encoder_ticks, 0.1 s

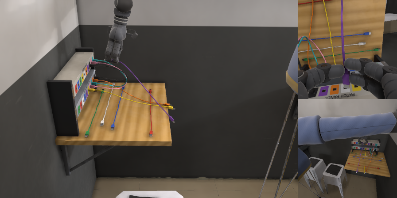R joints 95 70 -102 99 -70 -4 39, 762 -568 1140, 21 4 -98, 18 98 8, 3, tips 0 -16 160, 15 4 160, -15 14 161. Torso joints 936. Base. Camera 593 595 1557, 0 -88 -47, -100 -1 1
3126,2845,888,3175,1246,2005,2494,3,0,-16,160,15,4,160,-15,14,161,936,0,0,2048

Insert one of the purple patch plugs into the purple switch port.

3110,2751,850,3041,1243,2029,2423,0,0,-8,155,15,-2,157,-15,6,157,931,0,0,2048
